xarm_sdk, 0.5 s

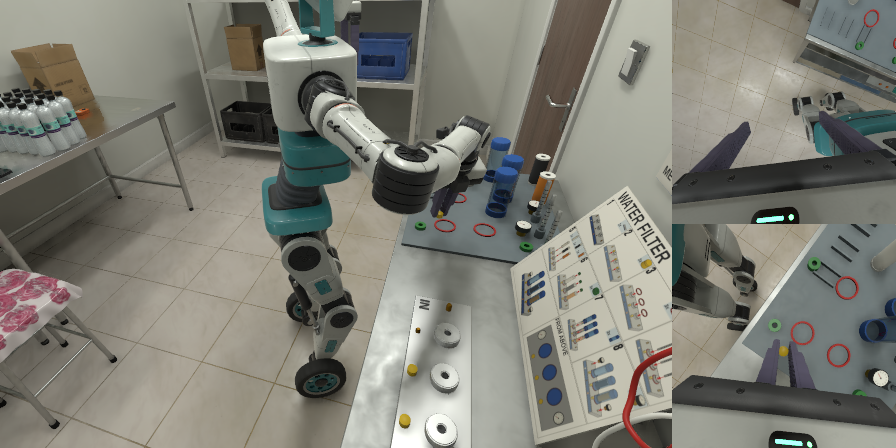R 331 -269 97, 2 30 -95, 100 -3 1, 17. L 223 298 377, 0 0 -100, 0 -100 0, 128. Base. Camera -80 -976 633, 15 79 -59, 98 -20 -3
right.set_servo_cartesian([331.1, -269.5, 96.7, 179.6, -17.6, 88.4])
right.set_gripper_position(111)
left.set_servo_cartesian([223.4, 298.2, 376.7, 179.9, 0.0, 0.0])
left.set_gripper_position(850)
base.move(0.0, 0.0, 0.0)

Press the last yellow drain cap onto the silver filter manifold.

right.set_servo_cartesian([267.0, -375.7, 102.0, 180.1, -17.0, 98.9])
right.set_gripper_position(0)
left.set_servo_cartesian([223.5, 298.3, 376.7, 180.0, 0.0, 0.0])
